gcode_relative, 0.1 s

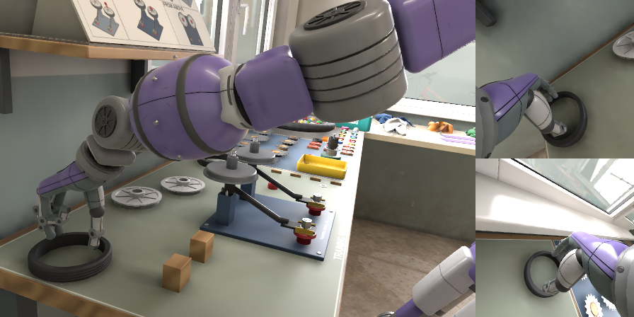R 630 -304 76, -1 0 -100, 75 -66 -1, 60, tips 15 9 125, 24 84 126, 7 84 126, -10 40 66. L 625 316 45, 0 0 -100, -100 0 0, 60, tips 15 -10 125, 24 -84 126, 6 -84 126, -10 -40 66. Base. Camera 231 756 349, 29 -92 -27, -94 -33 10

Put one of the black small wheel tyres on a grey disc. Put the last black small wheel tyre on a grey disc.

T1 G91 G1 X2.9 Y-3.7 Z-8.9 A-0.1 B0.0 C-0.9 S60.5
T2 G91 G1 X0.0 Y0.0 Z0.0 A0.0 B0.0 C0.0 S60.1
